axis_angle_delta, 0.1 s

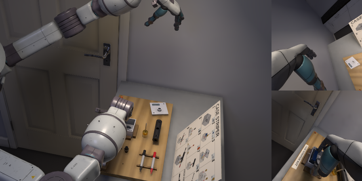R 736 -23 75, 2 4 -100, 37 93 5, 44, tips 22 14 153, 21 103 155, 8 54 93. L 939 195 477, -16 34 -93, -99 -4 16, 119, tips 21 14 152, 30 -130 154, 6 -130 154. Base. Camera 548 -1090 1157, 17 76 -63, 98 -17 6

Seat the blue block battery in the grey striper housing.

right position: -0.2 0.0 0.1; rotation: 0.61 -0.27 -0.75 1.8; gripper: 4.2; thumb: -0.1 0.0 0.0; index: 0.0 -0.1 0.0; middle: 0.0 0.0 0.0
left position: 0.0 0.0 0.0; thumb: 0.0 0.0 0.0
base: 0.0 0.0 0.0
